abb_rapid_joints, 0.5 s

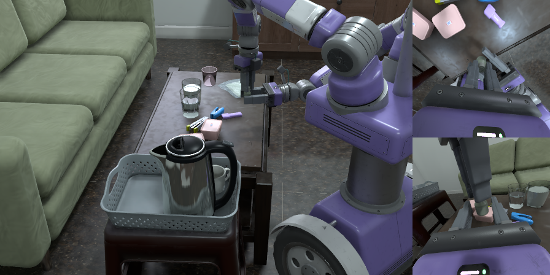R joints 44 105 40 84 67 33 -6, 503 85 140, 48 88 0, 88 -48 0, 44. L joints 9 63 23 90 -60 49 -125, 501 79 178, 0 0 -100, 5 -100 0, 17. Torso joints 14. Camera -635 1129 922, 68 -51 -53, -61 -79 -2
T_ROB_R: MoveAbsJ [43.6,105.5,39.5,84.4,66.8,32.6,-6.2], vmax, fine, tool0;
T_ROB_R: g_MoveTo 44.4;
T_ROB_L: MoveAbsJ [8.8,63.3,23.1,90.3,-60.3,48.5,-125.4], vmax, fine, tool0;
T_ROB_L: g_MoveTo 16.6;
Set_torso [13.6];

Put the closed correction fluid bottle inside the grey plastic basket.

T_ROB_R: MoveAbsJ [44.0,104.8,39.0,84.9,66.4,33.0,-5.7], vmax, fine, tool0;
T_ROB_L: MoveAbsJ [9.9,59.2,24.1,91.2,-57.4,50.6,-124.0], vmax, fine, tool0;
T_ROB_L: g_MoveTo 10.7;
